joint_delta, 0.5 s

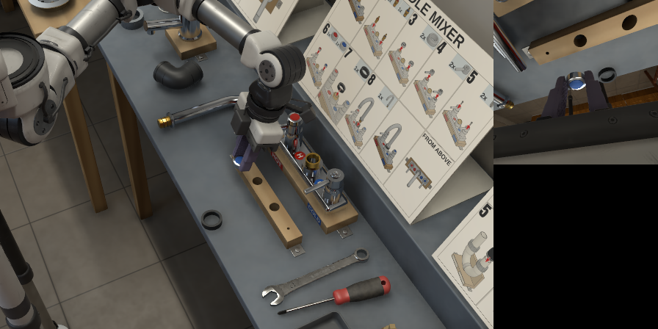R joints -40 95 89 116 68 96 111, 592 -126 85, -31 4 -95, -12 -99 0, 26. Torso joints 606. Base. Camera 214 -896 1108, 29 57 -77, 90 -45 0

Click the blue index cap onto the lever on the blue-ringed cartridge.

R672543469251460556509474
